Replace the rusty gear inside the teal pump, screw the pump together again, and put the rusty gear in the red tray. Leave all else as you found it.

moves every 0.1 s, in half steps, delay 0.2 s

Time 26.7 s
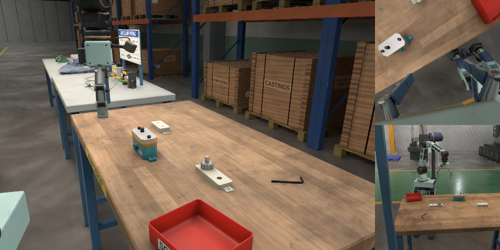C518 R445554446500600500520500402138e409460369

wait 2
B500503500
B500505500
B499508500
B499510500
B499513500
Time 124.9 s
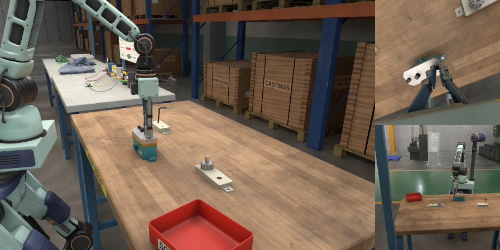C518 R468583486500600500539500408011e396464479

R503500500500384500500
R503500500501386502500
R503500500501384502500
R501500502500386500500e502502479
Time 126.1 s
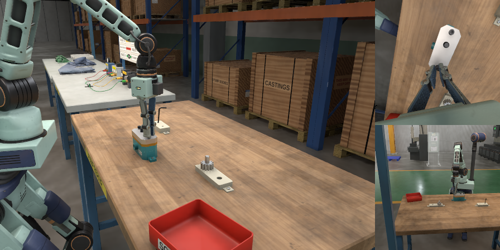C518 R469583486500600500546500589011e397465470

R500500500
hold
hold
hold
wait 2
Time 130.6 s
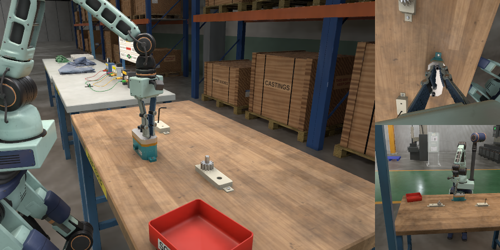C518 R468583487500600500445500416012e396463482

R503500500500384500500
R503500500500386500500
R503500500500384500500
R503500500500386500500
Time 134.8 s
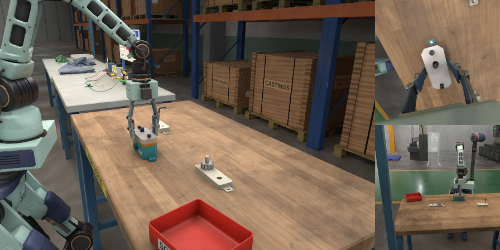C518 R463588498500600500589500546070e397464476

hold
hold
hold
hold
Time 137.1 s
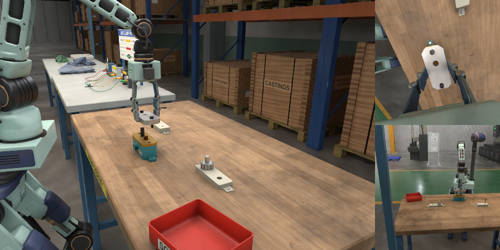C518 R467572500501600500588500547058e393463477

R566554531
R539574518
R520582510
R511580504
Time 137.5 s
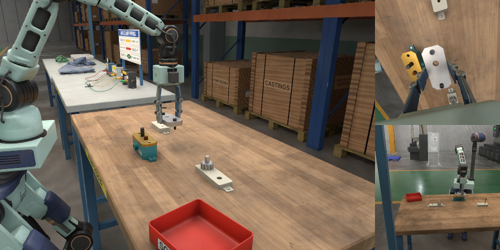C518 R485579509499600499588501547058e413472477

R506562501
R502540499
R500520500
hold
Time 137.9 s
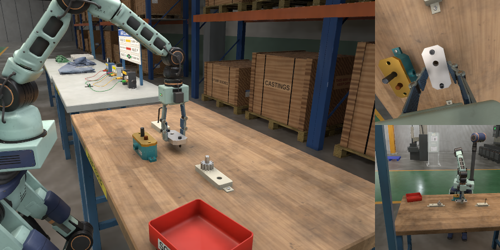C518 R489596511500600500589500547058e422479478

R498498501
hold
hold
hold
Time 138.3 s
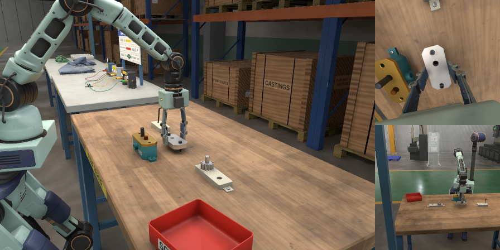C518 R489599511500600500588500547058e423480478

hold
R500502500
R499508498
R499510498
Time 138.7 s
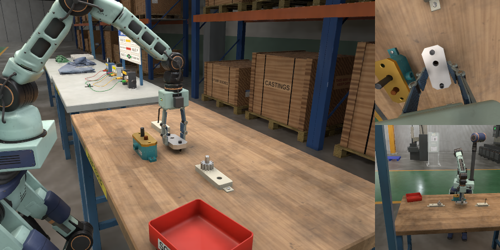C518 R489599511500600500588500547058e423480478

R500508500
R500508500
R500510500
R500510500
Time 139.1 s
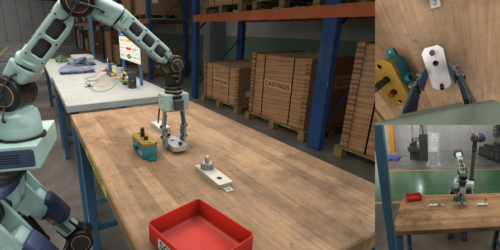C518 R489601511500600500588500547058e424480478

R500510500
R500514500
R500498500500500500500
R500498500500500500500
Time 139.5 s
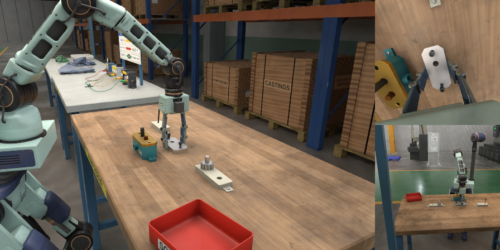C518 R489603511500600501589500547058e425482478

hold
hold
hold
hold
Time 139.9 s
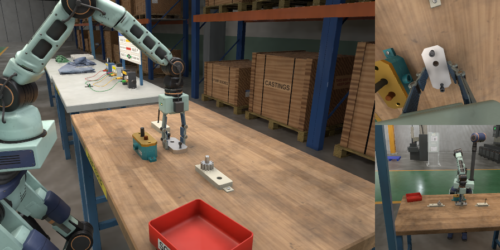C518 R488603511500600501588500547058e425481478

R500498500500500500520
R500500500
hold
hold
hold
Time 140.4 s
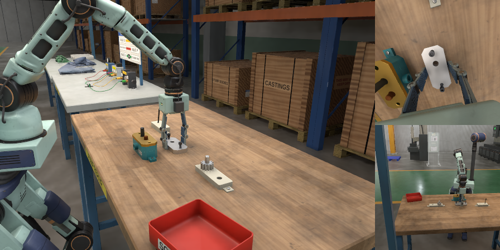C518 R489603511500600501589500547068e425481478

R498486501
R498464501
R492438496
R480416490
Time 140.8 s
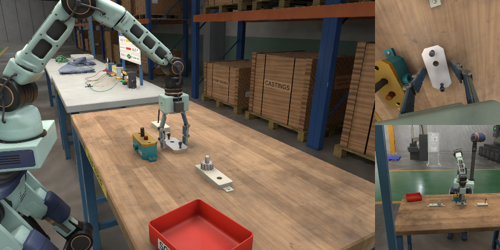C518 R488602511500600501589500547078e425481478

R461410482
R441414474
R422438463498502501500
R410472457
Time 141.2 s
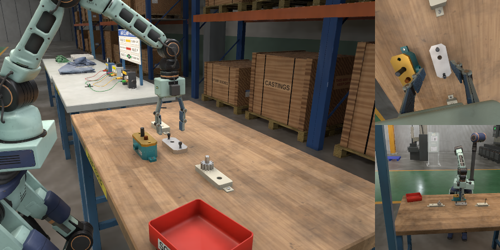C518 R484585509501600500588499547078e414473477

R420500460
R440508470
R466506485
R486504495
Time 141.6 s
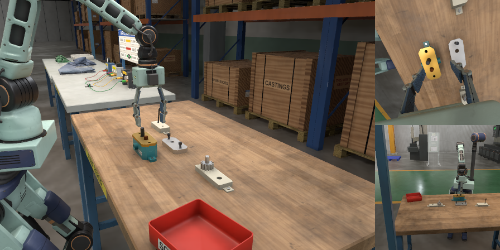C518 R467578500501600500589499546078e394463477

hold
hold
hold
hold
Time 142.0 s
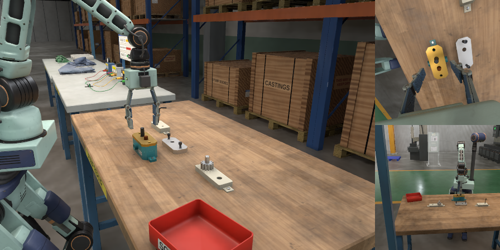C518 R462579498500600500589500546078e391462477

hold
R502514499500500500492
R502528499
R502540499
R500542500501500502500
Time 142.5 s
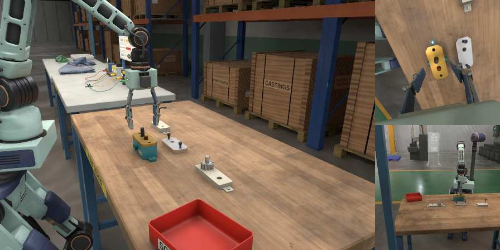C518 R462580498500600499589500546078e392462477

R500538500
R500528500
R500516500
hold
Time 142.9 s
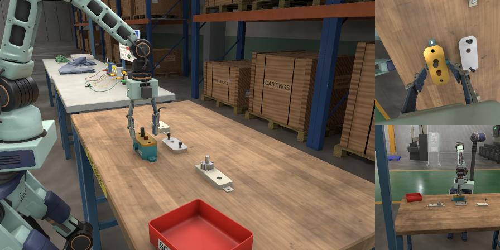C518 R463588498499600500589501546070e397464476

hold
R499498498500500500481
hold
R500500500
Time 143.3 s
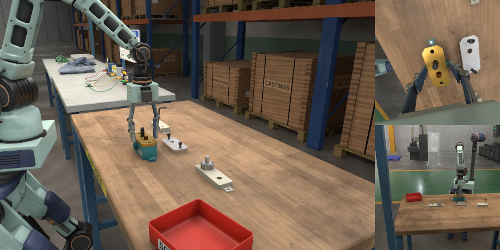C518 R463590498499600500589500546070e399465475

hold
hold
hold
hold
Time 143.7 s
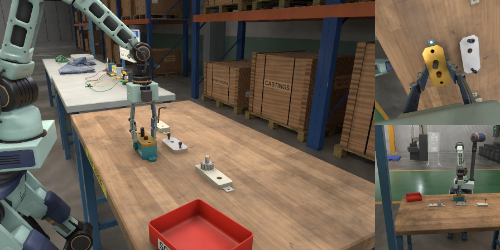C518 R463590498499600500589500546057e399465475

R500500500500500500490
hold
hold
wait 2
R500490500
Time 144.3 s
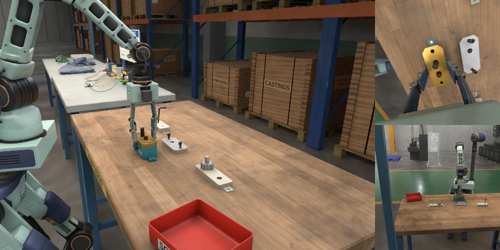C518 R463590498499600500589500546057e399465475

R500478500
R500458500
R500442500
R502430496
R508432484
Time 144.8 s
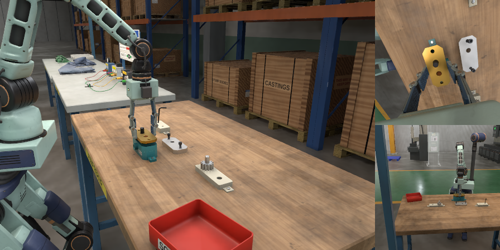C518 R463586498499600500589501546057e396464476

R526458451
R542486416
R552502396
R554506392
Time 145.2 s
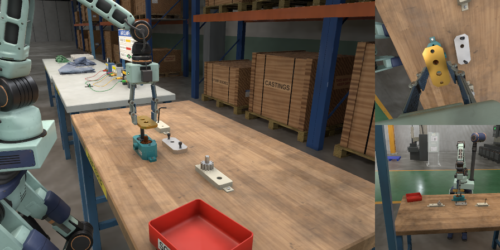C518 R465573493500600500589500546057e390462476

R552518396
R545536409
R532562436
R520580463
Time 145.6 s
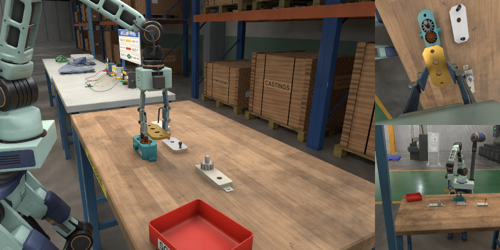C518 R477575470499600501589501546057e399466468

R510580483
R506568491
R502556499
R500542500
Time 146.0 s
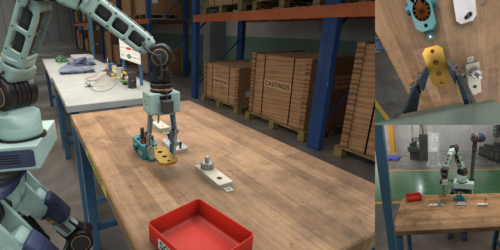C518 R482591460499600500589501546057e409473461

R498522501
hold
hold
hold
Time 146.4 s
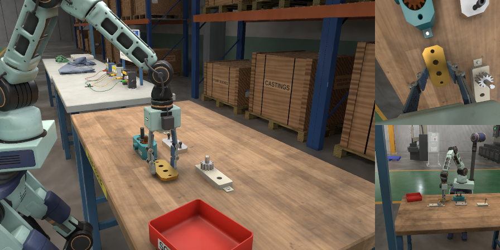C518 R482601460499600500589500546057e414476459

R500498500
R500500500
R500504500
R500506500
R500506500
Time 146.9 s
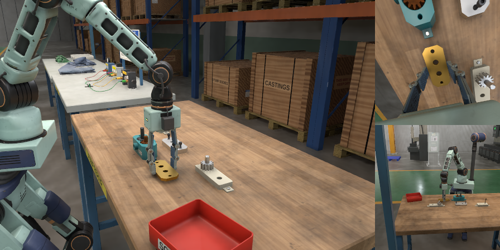C518 R482601460500600500589500546057e414476459

R500506500
R500498500
hold
hold
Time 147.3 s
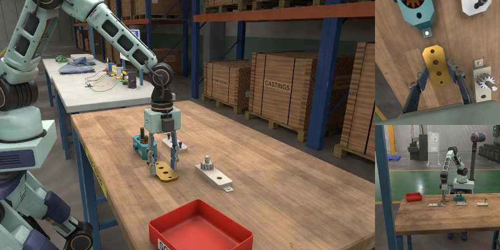C518 R482603460499600500589500546057e415477459

hold
hold
hold
R500500500500500500521
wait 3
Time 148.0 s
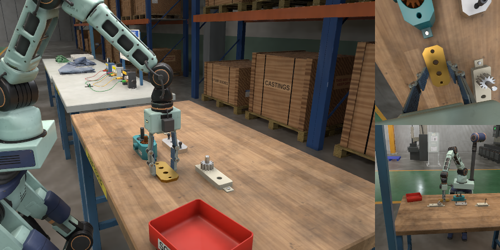C518 R482603460499600500589500546057e415477459

hold
R498484501
R498460501500500500472
R496432508
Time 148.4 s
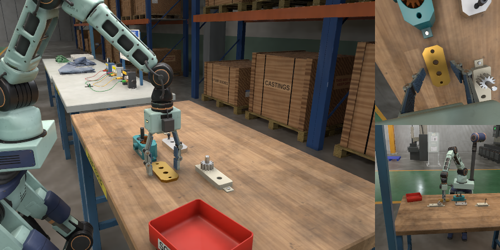C518 R482603460499600500589500546078e415477459

R491414522
R482408543500500500500
R472412563
R461442584
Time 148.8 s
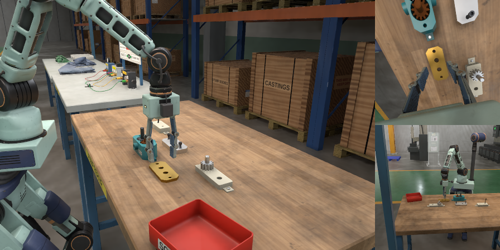C518 R481589462500600500589500546053e408471462

R451476602
R448496604
R449500598
R457504577
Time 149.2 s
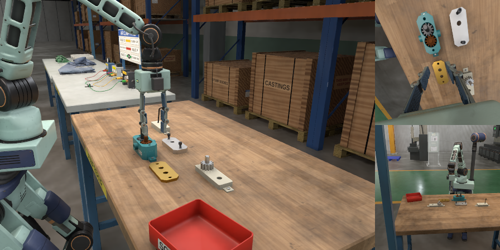C518 R473576479500600500589500546050e396464471

R468508554
R481506532
R494502512
hold
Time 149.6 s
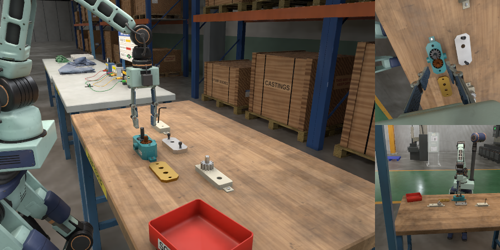C518 R463577496500600499589500546050e391462477

hold
hold
hold
hold
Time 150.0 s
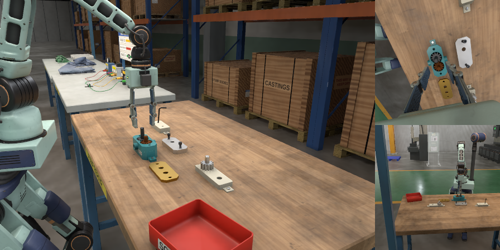C518 R463577498500600500589500546050e391462477

R506514491502500499478
R508530481
R510542480
R508544484
R504542492499498498500
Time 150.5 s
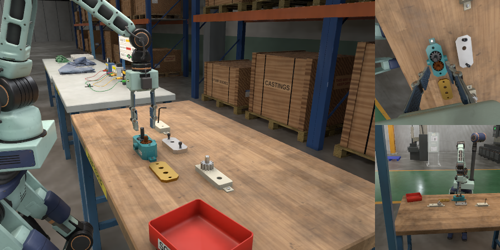C518 R464581496500600501589500546045e393463476

R500536497
R500520500
R500506500
hold
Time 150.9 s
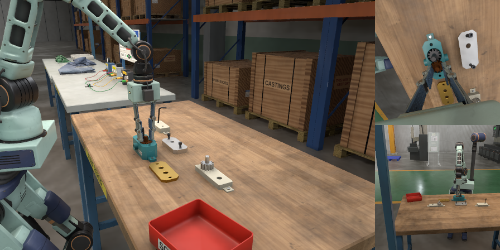C518 R465590494500600501588499547028e398465475

R500500500500500500481
hold
hold
hold
hold
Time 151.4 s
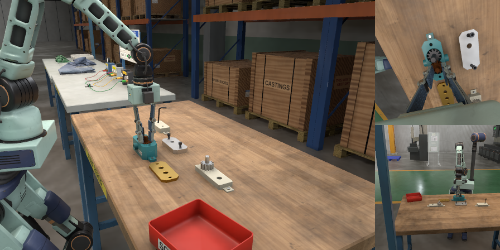C518 R465591494500600501589499547020e399465475

hold
hold
R500498500500500500490
hold
hold
